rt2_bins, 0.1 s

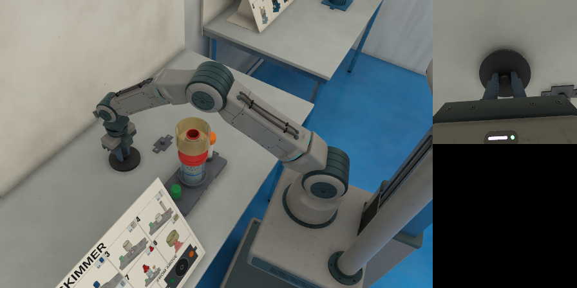R 686 68 787, 0 1 -100, -13 -99 -1, 23. Base. Camera 136 618 1739, 23 -60 -77, -90 -42 6

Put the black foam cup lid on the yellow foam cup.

0 128 128 141 128 128 128 209 128 128 128
